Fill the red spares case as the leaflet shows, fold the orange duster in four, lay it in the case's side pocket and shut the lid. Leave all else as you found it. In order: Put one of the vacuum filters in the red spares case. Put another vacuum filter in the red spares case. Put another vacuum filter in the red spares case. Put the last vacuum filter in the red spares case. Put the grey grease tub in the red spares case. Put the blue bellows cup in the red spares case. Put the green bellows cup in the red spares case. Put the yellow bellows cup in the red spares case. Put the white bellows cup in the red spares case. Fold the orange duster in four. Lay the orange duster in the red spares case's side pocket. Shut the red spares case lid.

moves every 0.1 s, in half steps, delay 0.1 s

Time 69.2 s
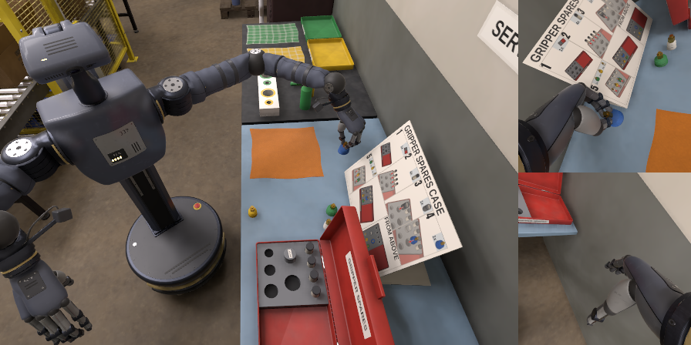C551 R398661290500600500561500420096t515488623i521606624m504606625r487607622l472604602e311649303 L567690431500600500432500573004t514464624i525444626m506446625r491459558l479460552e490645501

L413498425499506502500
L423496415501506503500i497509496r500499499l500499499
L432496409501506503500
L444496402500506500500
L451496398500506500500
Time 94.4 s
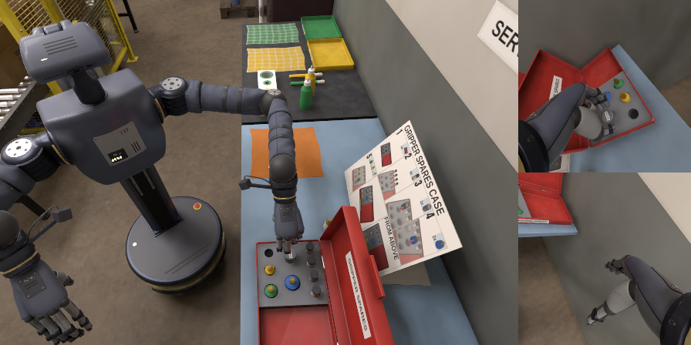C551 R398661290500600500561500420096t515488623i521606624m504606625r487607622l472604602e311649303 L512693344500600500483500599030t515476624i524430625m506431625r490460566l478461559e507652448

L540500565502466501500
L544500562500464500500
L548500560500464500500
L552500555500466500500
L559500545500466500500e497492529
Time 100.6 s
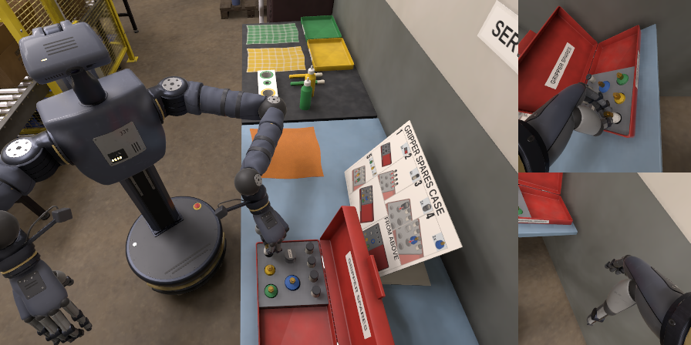C551 R398661290500600500561500420096t515488623i521606624m504606625r487607622l472604602e311649303 L501701340499600500439499579004t515465624i524444625m507447624r490457556l478459551e506655438

L504508498
L503510499
L502510501
L500510500
L500510500
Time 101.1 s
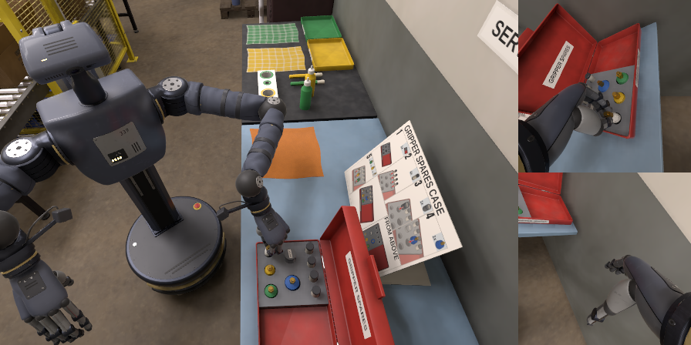C551 R398661290500600500561500420096t515488623i521606624m504606625r487607622l472604602e311649303 L502703340499600500439499579004t515465624i524444625m507447624r490457556l478459551e506656438

L500510500
L500512500
L500512500i498508497m499505498
L499512502
L499510502
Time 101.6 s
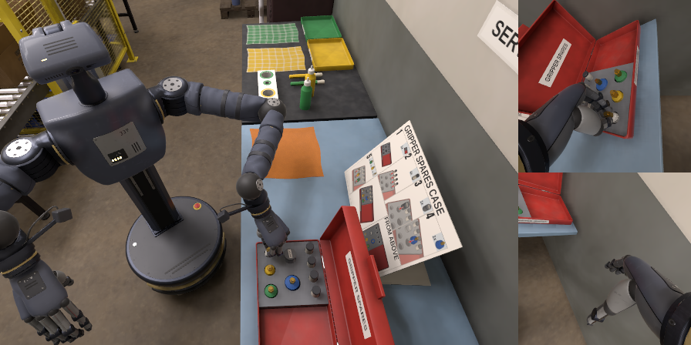C551 R398661290500600500561500420096t515488623i521606624m504606625r487607622l472604602e311649303 L502706340499600500439499579004t515465624i524444625m507447625r490457556l478459551e506657438

L500510500
hold
hold
hold
L500502500t501493498i499504499m500502499
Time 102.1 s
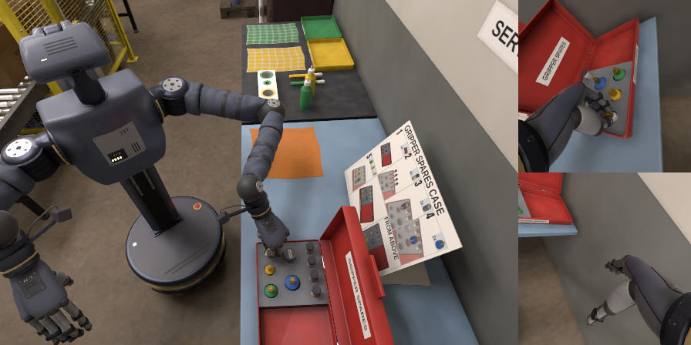C551 R398661290500600500561500420096t515488623i521606624m504606625r487607622l472604602e311649303 L502707340499600500439499579004t515465624i524444625m507447625r490457556l478459551e506658438

Lt500499500i500500501m500501500
Lt500501500i500499500m500498500
Lt500502500i500497500m500497500
Lt500503499i500496499m500496499
Lt500508500i500492500m500489500r500501502l500501501
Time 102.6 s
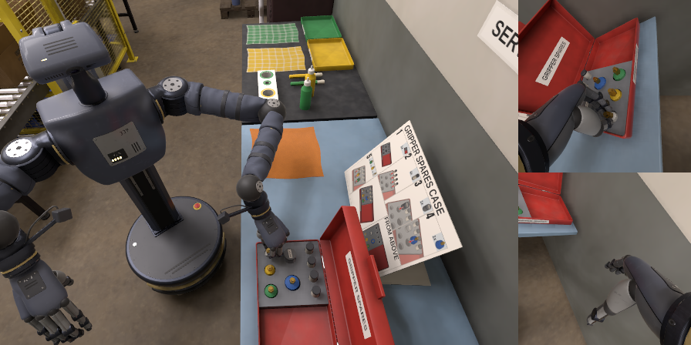C551 R398661290500600500561500420096t515488623i521606624m504606625r487607622l472604602e311649303 L502708340499600500439499579010t515468624i524441625m507444625r490457556l478459551e506658438

Lt500515500i500485500m500482501r500500504l501503503
Lt500511500r500501503l500502505
Li499492500m500491500r500502506
Lt500501500r500502505l500500502
Lr500501505l501500502
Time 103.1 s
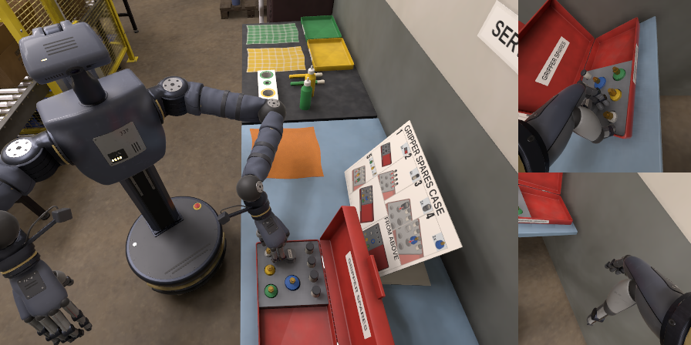C551 R398661290500600500561500420096t515488623i521606624m504606625r487607622l472604602e311649303 L502708340499600500439499579040t515481624i524426625m507426625r490460563l478461556e506658438

Lr500500502
L500488500r500500502l501500502
L499468502r500500501l500500502
L500448514
L498434538500502500500
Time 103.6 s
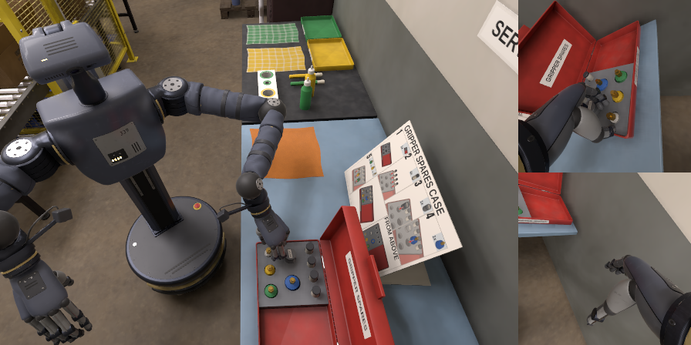C551 R398661290500600500561500420096t515488623i521606624m504606625r487607622l472604602e311649303 L502702341499600500439499579040t515481624i524426625m507426625r490460566l479461559e507656439

L498440562500504500500
L496464583500506500500e506476582
L497486595500506500500
L497494600502506501500
L496496590502506501500
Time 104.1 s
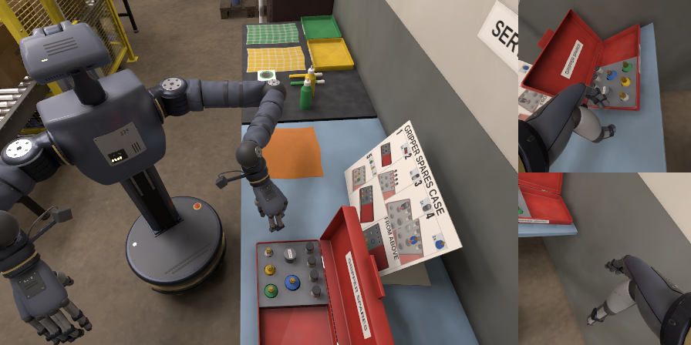C551 R398661290500600500561500420096t515488623i521606624m504606625r487607622l472604602e311650303 L501693362500600500443500582040t515481624i524426625m507426625r490460566l479461559e507651461

L496496573500506500500
L497500549
L498500523502502501500
hold
hold
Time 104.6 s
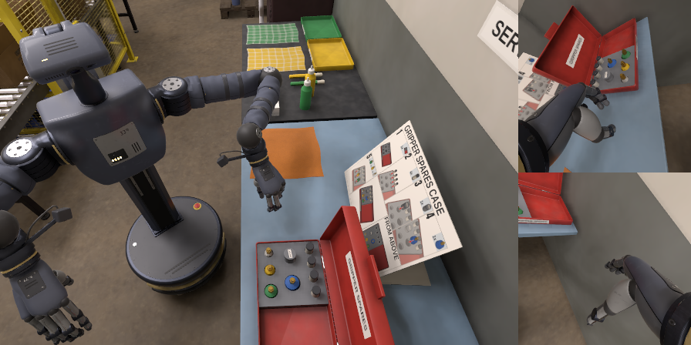C551 R398661290500600500561500420096t515488623i521606624m504606625r487607622l472604602e311650303 L500692374500600500446500584040t515481624i524426625m507426625r490460566l479461559e504650473

hold
hold
hold
B501500506
B503500515
